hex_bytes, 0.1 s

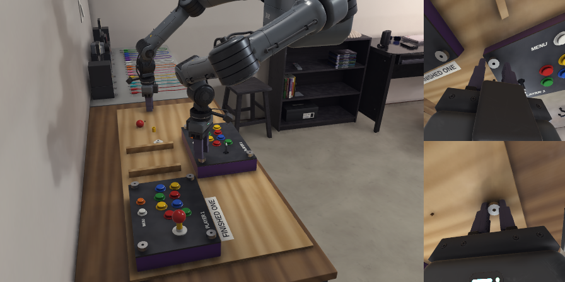R -300 696 1677, 0 100 0, -3 0 100, 23. L -37 617 1101, 0 100 0, 35 0 94, 37. Base. Camera 720, 0 46 89, 100 0 0

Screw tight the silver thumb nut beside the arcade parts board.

800800800800800800CE48008008008008008009C4800800800
